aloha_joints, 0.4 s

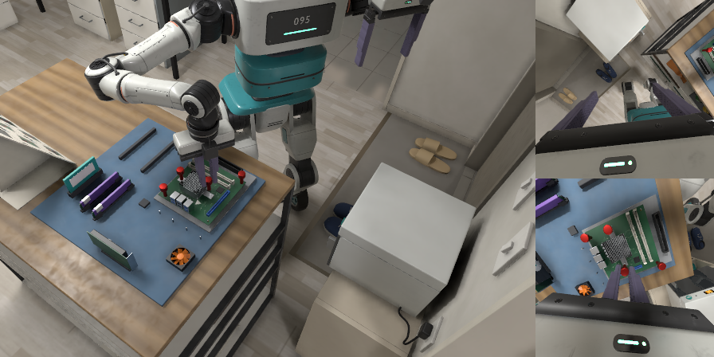R joints 70 68 -56 110 -92 107 -145, 414 -358 111, 0 0 -100, -7 100 0, 18. L joints 129 35 -86 103 128 -107 74, 346 136 327, 0 0 -100, 0 -100 0, 128. Torso joints 355. Base. Camera 1029 -497 903, -56 28 -78, 38 92 6
[2.248, 0.619, -1.503, 1.793, 2.236, -1.867, 1.297, 1.00, 1.224, 1.189, -0.986, 1.911, -1.610, 1.860, -2.532, 0.14, 0.355, 0.000, 0.000, 0.000]

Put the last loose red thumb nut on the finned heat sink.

[2.248, 0.619, -1.503, 1.794, 2.236, -1.867, 1.298, 1.00, 1.196, 1.196, -0.997, 1.917, -1.626, 1.826, -2.549, 0.00, 0.355, 0.000, 0.000, 0.000]
